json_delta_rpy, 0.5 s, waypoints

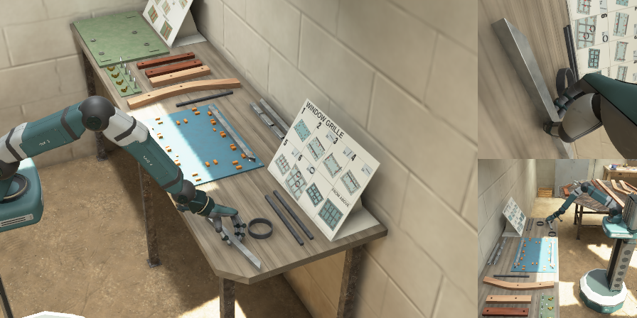R 680 -263 9, 13 -52 -84, 97 23 0, 15, tips 15 31 124, 20 61 125, 4 61 125. Base. Camera 141 -1635 1431, 30 74 -60, 93 -38 0

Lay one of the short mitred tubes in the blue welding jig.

{"arm": {"position": {"x": -0.5, "y": -1.2, "z": 29.9}, "rotation": {"roll": 0.1, "pitch": 0.0, "yaw": 0.1}, "grip": 0.00, "thumb": {"thumb_x": 3.0, "thumb_y": 15.0, "thumb_z": -5.0}, "index": {"index_x": -0.4, "index_y": -11.5, "index_z": -3.8}, "middle": {"middle_x": 0.1, "middle_y": -5.5, "middle_z": -2.2}}}
